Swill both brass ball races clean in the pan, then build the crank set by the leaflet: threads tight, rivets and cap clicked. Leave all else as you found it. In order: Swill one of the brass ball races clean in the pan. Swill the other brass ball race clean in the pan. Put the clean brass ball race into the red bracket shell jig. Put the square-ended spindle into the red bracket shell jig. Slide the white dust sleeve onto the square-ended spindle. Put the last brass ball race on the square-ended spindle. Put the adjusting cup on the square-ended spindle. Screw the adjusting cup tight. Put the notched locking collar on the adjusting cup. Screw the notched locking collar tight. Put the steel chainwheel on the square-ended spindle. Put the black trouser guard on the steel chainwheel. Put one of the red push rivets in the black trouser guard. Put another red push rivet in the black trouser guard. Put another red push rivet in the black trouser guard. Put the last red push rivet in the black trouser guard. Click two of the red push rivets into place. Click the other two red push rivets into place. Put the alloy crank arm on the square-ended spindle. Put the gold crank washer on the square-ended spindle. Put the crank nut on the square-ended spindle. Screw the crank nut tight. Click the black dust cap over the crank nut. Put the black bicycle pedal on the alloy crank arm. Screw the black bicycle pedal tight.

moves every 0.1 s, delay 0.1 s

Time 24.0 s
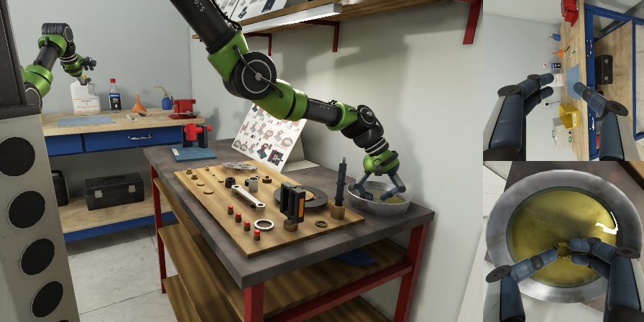C518 R593590439503600499409503541016t500483628i512516630m488517631e498505419 L337506577498530595500595470030t500524645i512477646m488477646e339522459

R504499488
R512499505
R515499522
R508498531
R498498527
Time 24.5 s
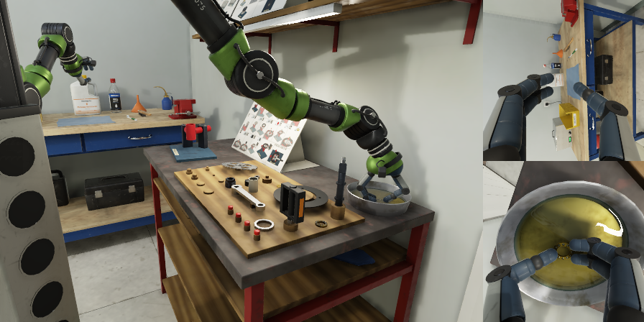C518 R596591440503600499409503541016t500483628i512516630m488517631e505499423 L336506577498530595500595470030t500524645i512477646m488477646e339522459

R485499508
R478498488
R479498470
R486498464
R500499473
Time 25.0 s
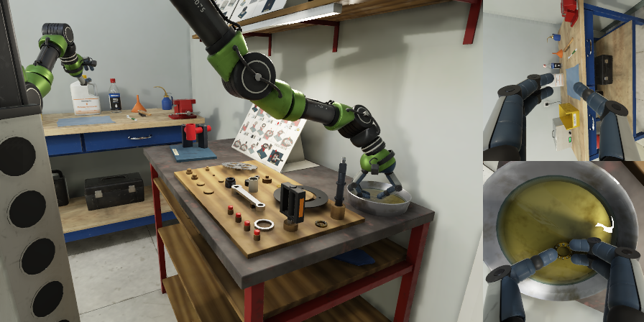C518 R591590439503600499409503541016t500483628i512516630m488517631e495508419 L336506577498530595500595470030t500524645i512477646m488477646e339522458

R512500490
R520500513
R520499529
R509498533
R497497527
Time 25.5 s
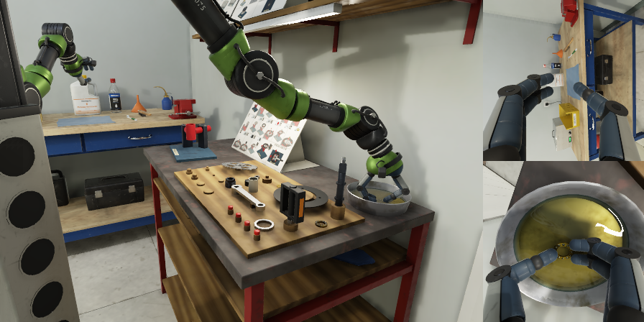C518 R596591440503600499409503541016t500483628i512516630m488517631e505499423 L337506577498530595500595470030t500524645i512477646m488477646e339522459

R484498507
R478498487
R479499470
R487498464
R501498474
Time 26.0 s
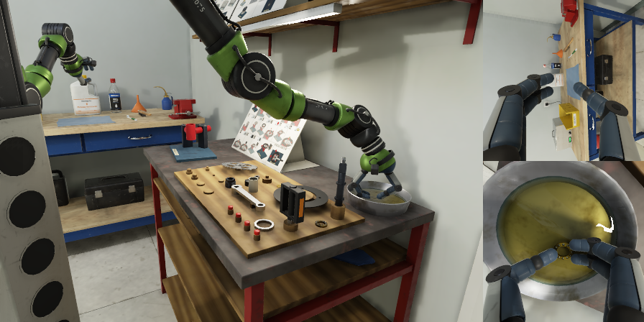C518 R591591439503600499409503541016t500483628i512516630m488517631e495508419 L336506577498530595500595470030t500524645i512477646m488477646e339522458

R512499490
R520499512
R519499528
R509498533
R497498527
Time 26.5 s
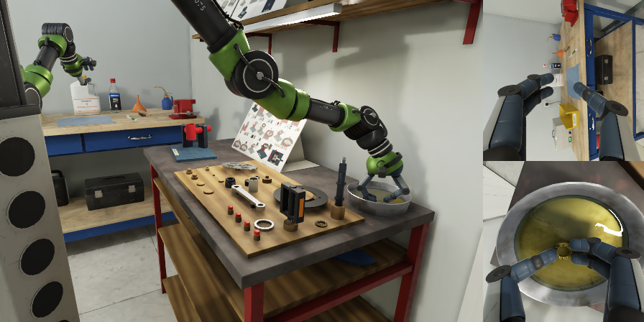C518 R596591440503600499409503541016t500483628i512516630m488517631e505499423 L337506577498530595500595470030t500524645i512477646m488477646e339522459

R485498508
R478498488
R479498470
R487498464
R501499473
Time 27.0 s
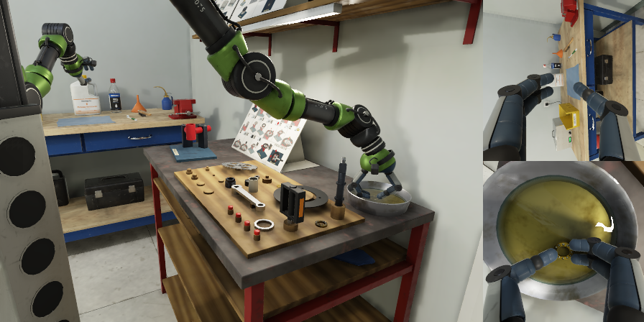C518 R591590439503600499409503541016t500483628i512516630m488517631e495508419 L336506577498530595500595470030t500524645i512477646m488477646e339522458

R512500490
R519500512
R519499528
R509498533
R497497527
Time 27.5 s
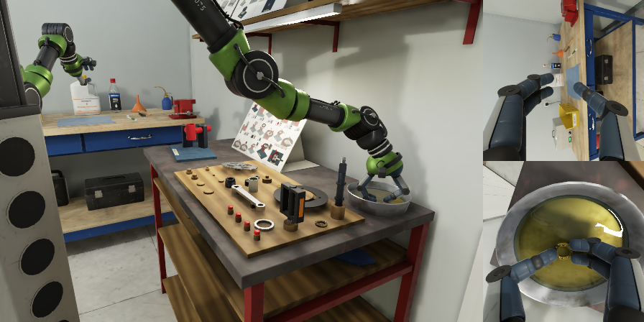C518 R596591440503600499409503541016t500483628i512516630m488517631e505499423 L337506577498530595500595470030t500524645i512477646m488477646e339522459

R485498508
R480498488
R484499477
R493497476
R502492488
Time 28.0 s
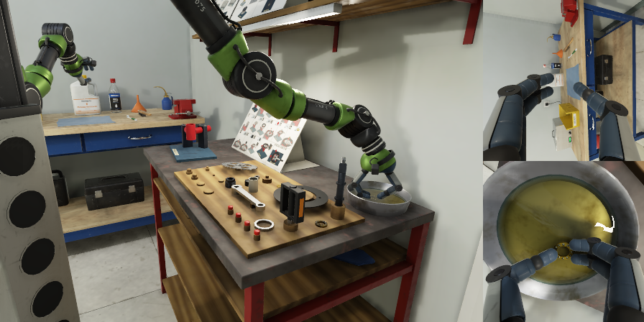C518 R592590440503600499409503541016t500483628i512516630m488517631e497506420 L336506577498530595500595470030t500524645i512477646m488477646e339522458

R506485499
R505478505
R502473505
R500473501
R498478499
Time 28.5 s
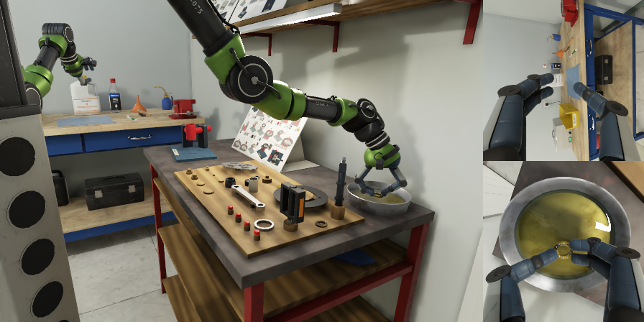C518 R594584440503600499409503541016t500483628i512516630m488517631e496507419 L337506577498530595500595470030t500524645i512477646m488477646e339522459

R498486499
hold
hold
hold
hold
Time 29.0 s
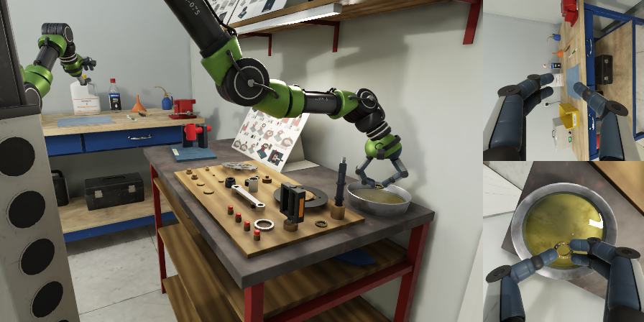C518 R593579440503600499409503541016t500483628i512516630m488517631e496507419 L336506577498530595500595470030t500524645i512477646m488477646e339522459

hold
R497493500
R493487503
R480483513
R466482524
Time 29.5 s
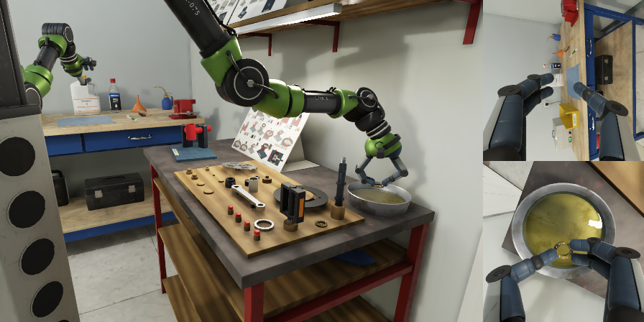C518 R592577440503600499409503541016t500483628i512516630m488517631e494509419 L337506577498530595500595470030t500524645i512477646m488477646e339522459

R451487533501500500500
R444491539
R440497541
R440500542500500499500
R440503542
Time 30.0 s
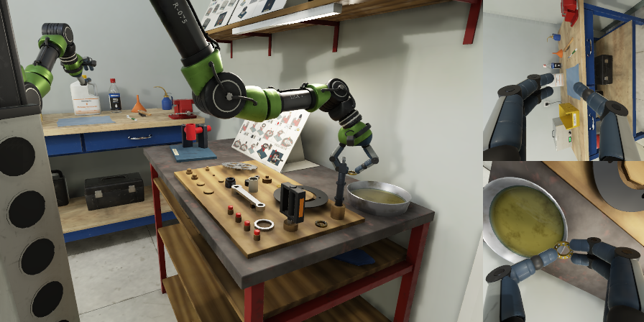C518 R573573455504600499409503541016t500483628i512516630m488517631e478516421 L336506577498530595500595470030t500524645i512477646m488477646e339522459

R440505542
R440508541501500500500
R440510541
R440512541501500500500
R441514541
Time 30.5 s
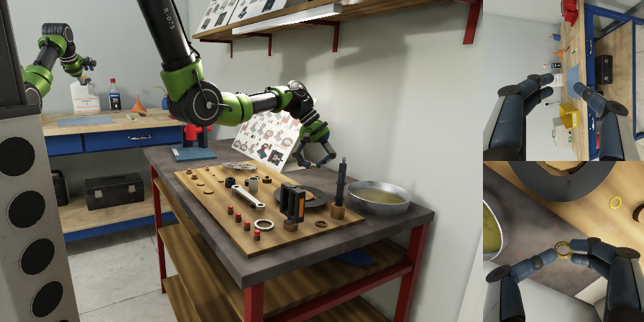C518 R549576472505600500409505541016t500483628i512516630m488517631e466520422 L336506577498530595500595470030t500524645i512477646m488477646e339522459

R443517540501500500500
R447521537
R458523529501500500500
R470522520
R484515510
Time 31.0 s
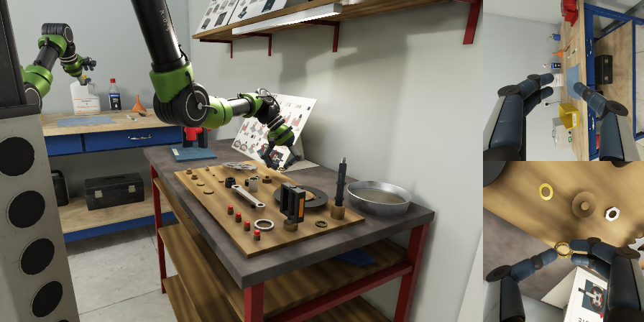C518 R528584488506600500409505541016t500483628i512516630m488517631e460520425 L336507577498530595500595470030t500524645i512477646m488477646e339522459

hold
hold
hold
hold
hold
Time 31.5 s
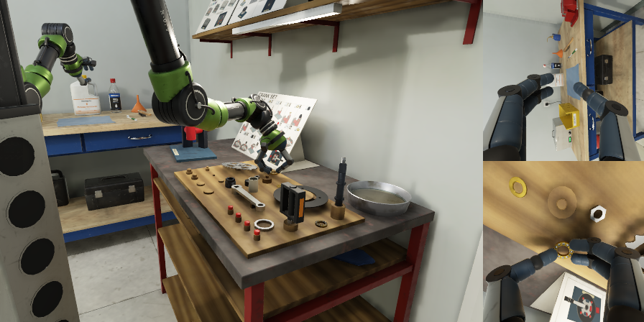C518 R526587490506600500409505541016t500483628i512516630m488517631e460520425 L336506577498530595500595470030t500524645i512477646m488477646e339522459

hold
R500500499
hold
hold
hold
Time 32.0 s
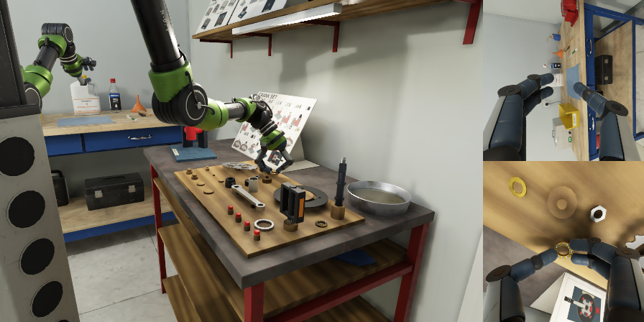C518 R526587490505600500409505541016t500483628i512516630m488517631e460520425 L336506577498530595500595470030t500524645i512477646m488477646e339522459

hold
R500501499
R500504499500500499500
R500506499
R500506499
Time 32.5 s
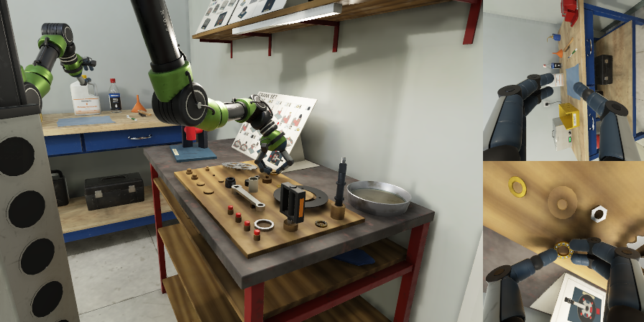C518 R526588490506600500409505541016t500483628i512516630m488517631e460520425 L336506577498530595500595470030t500524645i512477646m488477646e339522459

R500506499
R500506499t500505498i500496498m500496498
R500505499t500502499i500499499m500499499
R500499499t500499500i500501500m500501500
Rt500497500i500502500m500502500
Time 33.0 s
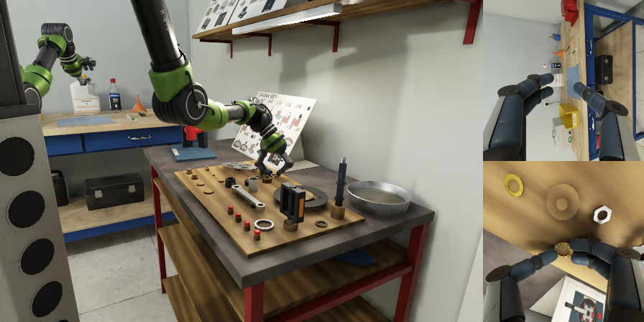C518 R526590490507600500409506541017t500483628i512517630m488518631e460520426 L336506577498530595500595470030t500524645i512477646m488477646e339522459

Rt500496500i500504500m500504500
Rt500495500i500505500m500505500
Rt500496501
Rt500497501i500503500
R498494497t500498501
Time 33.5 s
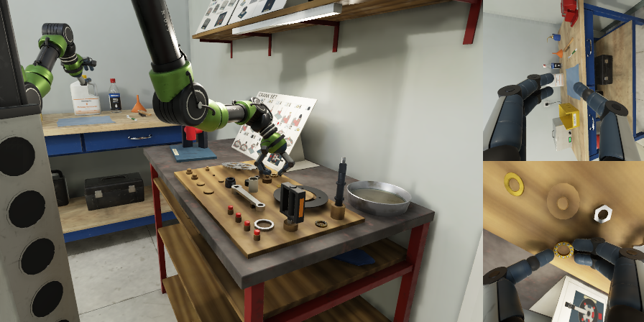C518 R526590490506600500409506541027t500478628i512522630m488523631e460520425 L336506577498530595500595470030t500524645i512477646m488477646e339522459

R498485493
R496474483
R494466467500501500500
R492464452500501501500t500497501i500503501m500502500
R491465440
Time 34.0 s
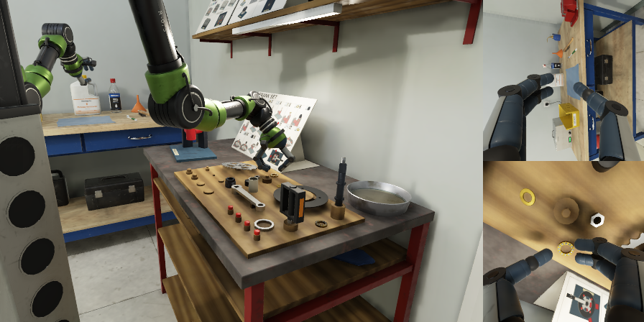C518 R525582484506600501409506541029t500476629i512523630m488523631e455523417 L336507577498530595500595470030t500524645i512477646m488477646e339522459

R493469434500501501500i500502500m500502500
R495473431499502501500t500499500
R499476431499502502500
R502478430
R507481430500502502500
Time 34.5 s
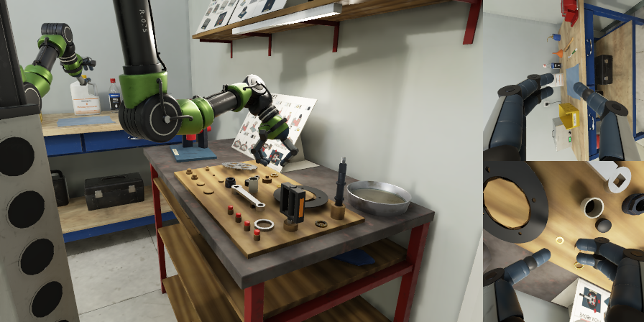C518 R522570458504600501410504543034t500474630i512525631m488525631e444525401 L336506577498530595500595470030t500524645i512477646m488477646e339522459

R511483429
R516486430499502501500
R521489431499502501500
R527493433499502501500
R533498435499502501500
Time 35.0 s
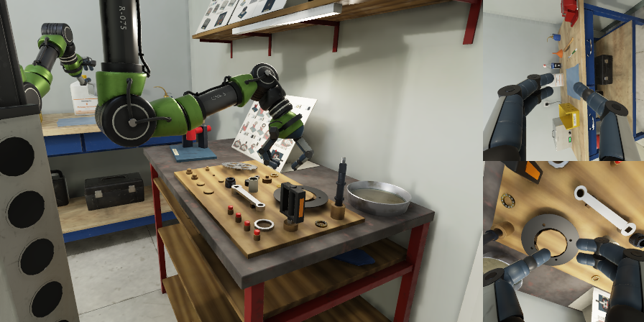C518 R528564429502600501411501545035t500474630i512525631m488525631e436525397 L336506577498530595500595470030t500524645i512477646m488477646e339522459

R537506440
R538517446499501501500
R534525456
R524530470499501500500
R514526483
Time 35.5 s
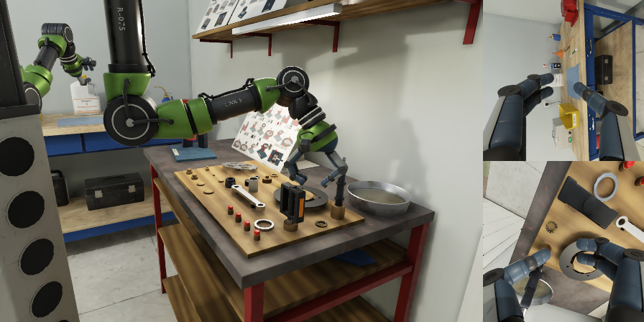C518 R541569407500600501412499547035t500474630i512525631m488525631e442525401 L336506577498530595500595470030t500524645i512477646m488477646e339522459

R506517493
hold
hold
R500500500500500500500
hold
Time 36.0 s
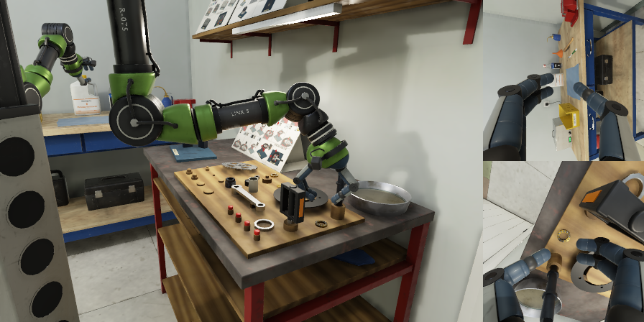C518 R544574404500600500412500547035t500474630i512525631m488525631e443525401 L336506577498530595500595470030t500524645i512477646m488477646e339522459

R500501500
R500506501
R500513502
R500521502
R500527501
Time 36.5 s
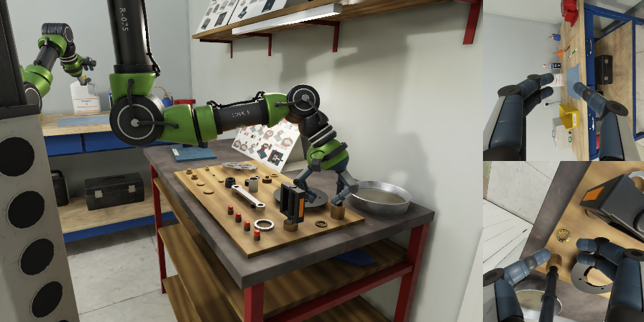C518 R544577405500600500412500547035t500474630i512525631m488525631e443525401 L336506577498530595500595470030t500524645i512477646m488477646e339522459

R500529500
R499528499501500500500
R499520499
hold
hold
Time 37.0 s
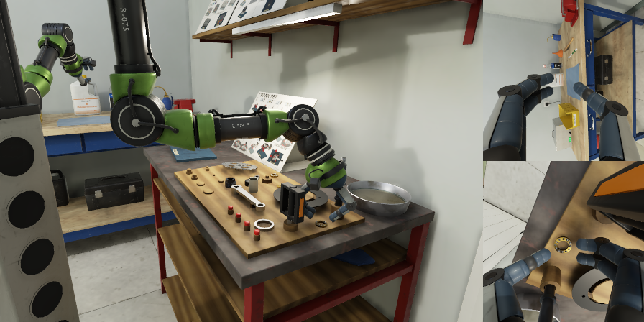C518 R544587405500600501412499547035t500474630i512525631m488525631e443525401 L336506577498530595500595470030t500524645i512477646m488477646e339522459

hold
hold
R499500499
R500502499
R500504499
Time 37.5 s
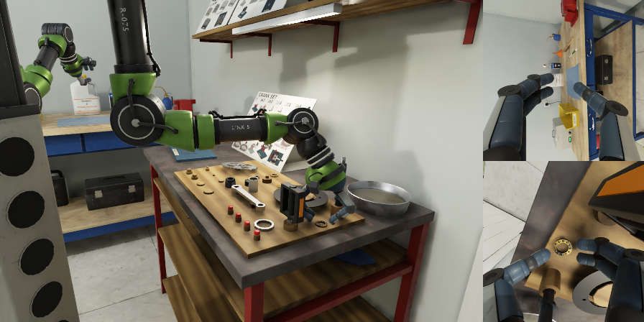C518 R544588405500600501412500547035t500474630i512525631m488525631e443525401 L336506577498530595500595470030t500524645i512477646m488477646e339522459

R500506499499500500500
R500506499
R499506499
R499505499
R499504499
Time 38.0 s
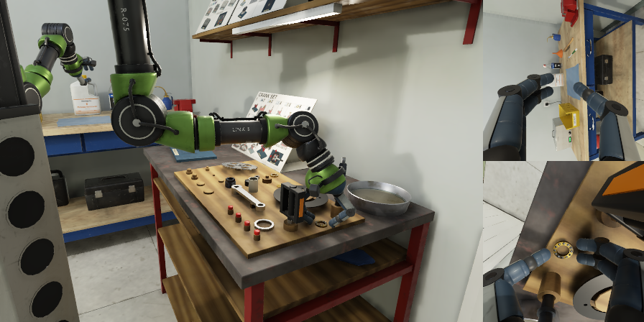C518 R544590405500600500412500547034t500474629i512525631m488525631e444525401 L336506577498530595500595470030t500524645i512477646m488477646e339522459

R500499499
R499499499
hold
hold
hold
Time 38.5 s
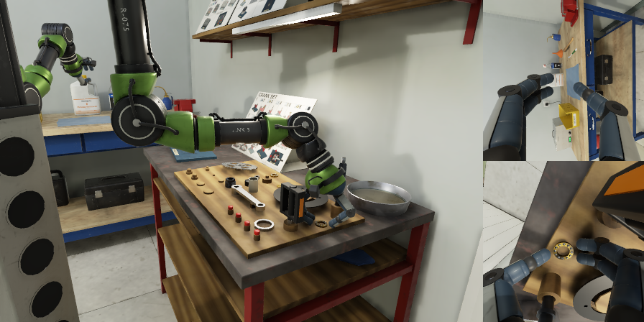C518 R544590405500600500412500547034t500474629i512525631m488525631e444525401 L336507577498530595500595470030t500524645i512477646m488477646e339522459

Rt500499500
Rt500501500i500498500m500498500
Rt500505500i500495500m500495500
Rm500495500
Rt500505500i500495500m500495500
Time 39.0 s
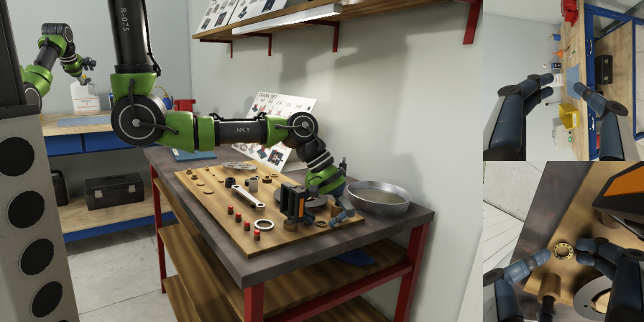C518 R544590405500600500412500547029t500476629i512523631m488522631e444525401 L336506577498530595500595470030t500524645i512477646m488477646e339522459

Rt500505500i500495500m500495500
Rt500505500i500495500m500495500
Rt500505500i500495500m500495500
Rt500501500i500499500m500499499
Rt500503498i500498498m500497498
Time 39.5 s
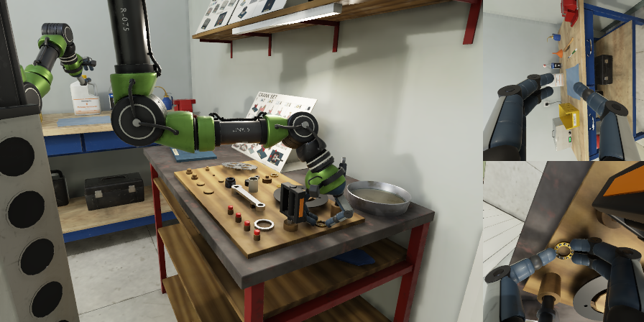C518 R544590405500600500412500547019t500481630i512517631m488518632e444525401 L336506577498530595500595470030t500524645i512477646m488477646e339522459

R499501499t500505496i500496497m500495497
Rt500507496i500495497m500494497
hold
Rt500504499
hold
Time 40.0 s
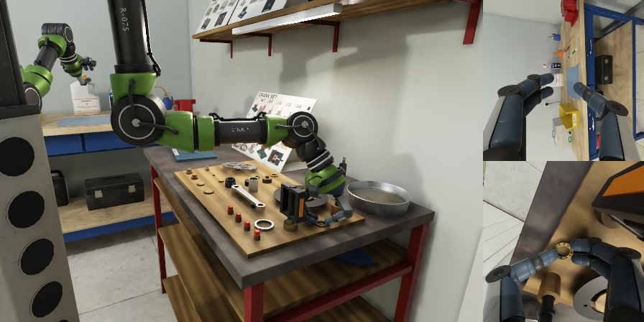C518 R544590405500600500412500547016t500484627i512517630m488518631e443525401 L336506577498530595500595470030t500524645i512477646m488477646e339522459

Rt500505498
hold
hold
R500496499
R500490499
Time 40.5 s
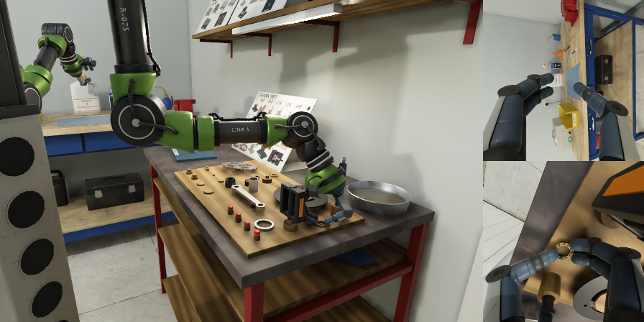C518 R544590405500600500412500547016t500484628i512517630m488518631e443525401 L336506577498530595500595470030t500524645i512477646m488477646e339522459

R500477499
R500463499
R500448499
R500438500
R502433501
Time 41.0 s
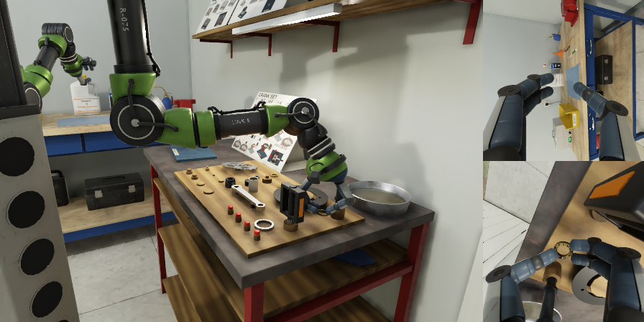C518 R544578405500600500412500547016t500483628i512517630m488517631e443525401 L336506577498530595500595470030t500524645i512477646m488477646e339522459

R505431503
R511433507
R518436512
R528447520500500500500
R538460527
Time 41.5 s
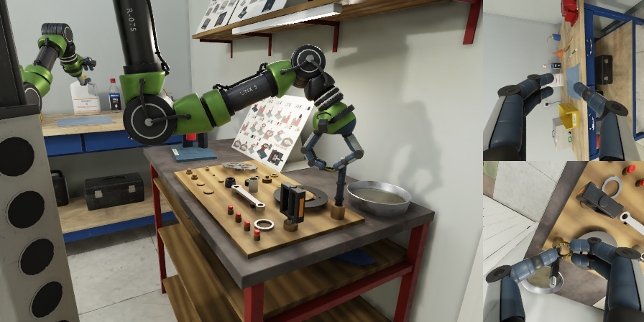C518 R548551408500600500412500547016t500483628i512517630m488517631e455524403 L336506577498530595500595470030t500524645i512477646m488477646e339522459

R546480533500500499500
R551498536
R551514536500500499500
R550525536
R547533533500500498500
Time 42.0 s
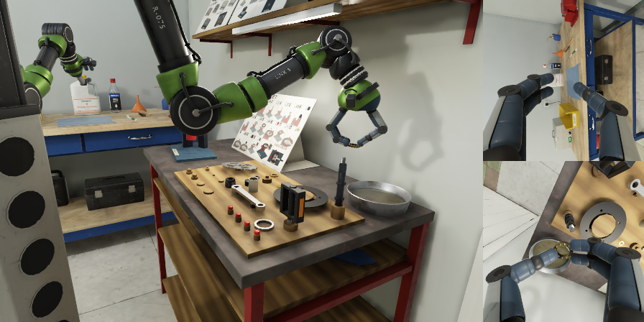C518 R567546421501600499412501547016t500483628i512517630m488517631e475519409 L336506577498530595500595470030t500524645i512477646m488477646e339522459

R545539532
R542544530500500498500
R540547529500500498500
R536550526500500498500
R531551522
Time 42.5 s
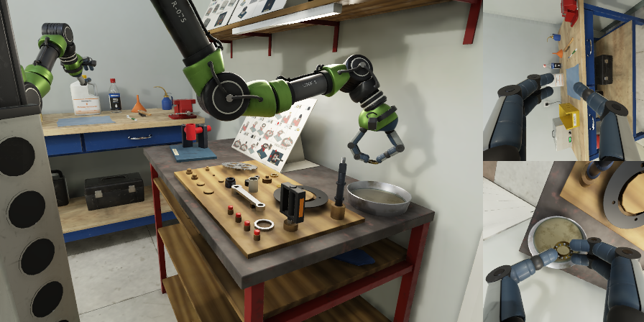C518 R586563434501600498412502547016t500483628i512517630m488517631e489512416 L336506577498530595500595470030t500524645i512477646m488477646e339522459

R521546516
R511537510
R504523504
Rt500506496i500496499
R499503499
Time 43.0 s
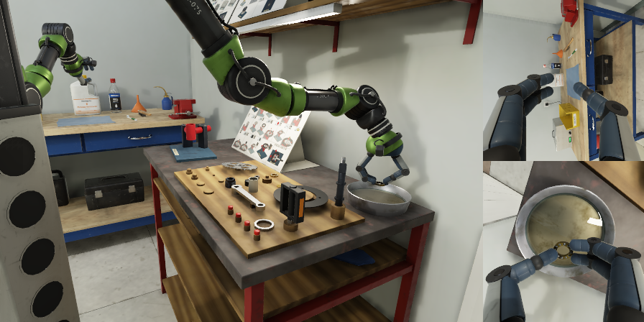C518 R594579439502600498412503547016t500483628i512516630m488517631e497506420 L337506577498530595500595470030t500524645i512477646m488477646e339522459

R499500499500500499500
R498500498500500499500
hold
hold
hold
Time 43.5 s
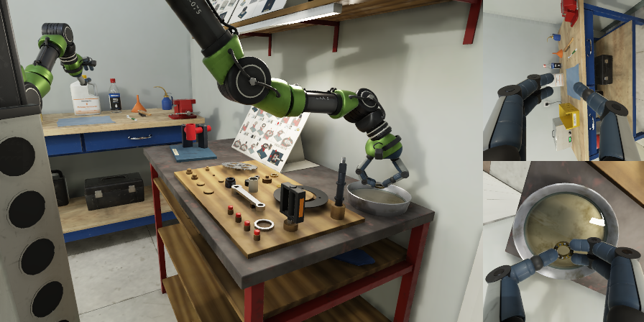C518 R593579439503600498412504547016t500484627i512517630m488517631e496507420 L337506577498530595500595470030t500524645i512477646m488477646e339522459

R499506500
R499514500
R499521500
R499524500
R499521499
